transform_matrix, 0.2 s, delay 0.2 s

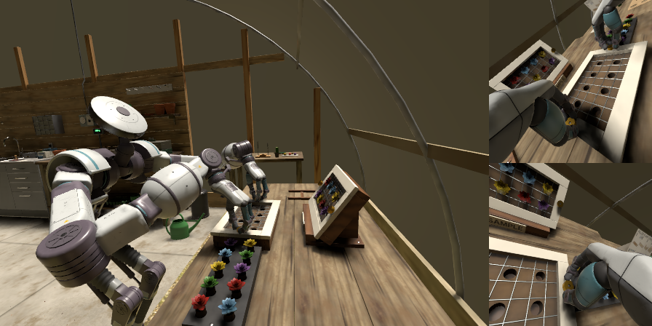R 749 -194 82, 0 0 -100, 88 -48 0, 17, tips 21 38 153, 34 78 155, 9 74 153. L 759 129 81, 1 0 -100, -78 62 -1, 15, tips 23 -41 153, 33 -75 155, 9 -80 154. Base. Camera 950 -925 445, -22 96 -18, 98 21 -6
right matrix: 0.483 0.876 -0.001 0.749 0.876 -0.483 0.001 -0.194 0.000 -0.001 -1.000 0.082; gripper: 0.017; thumb: 0.021 0.038 0.153; index: 0.034 0.078 0.155; middle: 0.009 0.074 0.153
left matrix: -0.625 -0.781 0.006 0.759 -0.781 0.625 -0.003 0.129 -0.001 -0.006 -1.000 0.081; gripper: 0.015; thumb: 0.023 -0.041 0.153; index: 0.033 -0.075 0.155; middle: 0.009 -0.080 0.154
base: 0.000 0.000 0.000

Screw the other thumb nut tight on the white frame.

right matrix: 0.483 0.875 0.000 0.749 0.875 -0.483 0.000 -0.194 0.000 0.000 -1.000 0.082; gripper: 0.002; thumb: 0.022 0.043 0.152; index: 0.034 0.074 0.154; middle: 0.009 0.073 0.152
left matrix: -0.978 -0.207 0.006 0.760 -0.207 0.978 -0.004 0.130 -0.005 -0.005 -1.000 0.082; gripper: 0.000; thumb: 0.023 -0.068 0.142; index: 0.031 -0.059 0.149; middle: 0.008 -0.068 0.149
